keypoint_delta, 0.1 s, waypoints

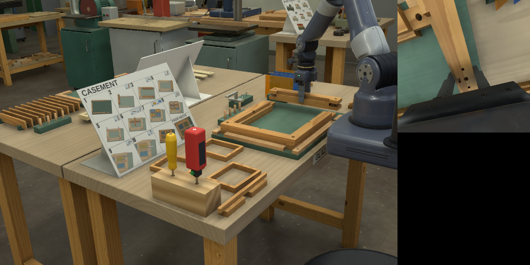R 409 569 1742, 0 100 0, 61 0 80, 45. Base. Camera 642, -2 38 93, 100 4 0

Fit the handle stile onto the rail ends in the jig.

R501518498504500506492501492 B500500500
